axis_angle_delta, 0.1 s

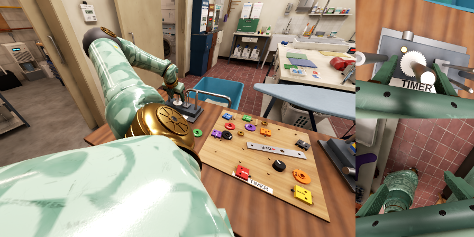R 444 -281 175, 0 0 -100, 0 -100 0, 110. L 175 767 84, 26 34 -90, 79 -61 0, 65. Base. Head 83 38. Camera 96 86 476, 9 78 -62, 99 -12 0

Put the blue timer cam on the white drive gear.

right position: 0.0 0.0 0.0
left position: 0.0 0.2 5.4; rotation: -0.73 0.68 0.01 6.0
base: 0.0 0.0 0.0
head: -0.1 0.0
